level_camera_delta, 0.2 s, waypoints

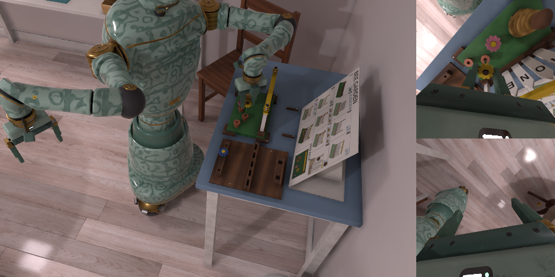R -479 811 649, 0 100 0, -74 0 -67, 110. L 178 932 985, 0 100 0, 93 0 36, 33. Base. Camera 1038, 2 76 65, 100 -3 0

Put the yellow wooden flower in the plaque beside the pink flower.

R500500500 L500504500499500501490 B500500500
